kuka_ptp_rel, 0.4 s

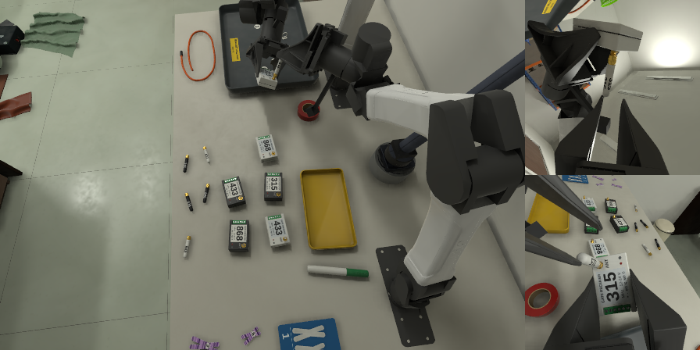R joints -27 -5 136 59 30 53, 290 -231 931, 32 81 -49, 92 -14 37, 44. L joints 83 24 108 -44 129 -34, 252 -221 996, 72 -69 2, 57 61 54, 25. Camera 355 299 1477, -3 -42 -90, -99 12 -2

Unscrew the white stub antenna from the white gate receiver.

R: PTP_REL {A1 4.80, A2 5.37, A3 -9.49, A4 6.64, A5 4.03, A6 -14.61}
R: GRIP(34.2)
L: PTP_REL {A1 -4.99, A2 -5.52, A3 -1.75, A4 19.35, A5 -17.31, A6 5.83}
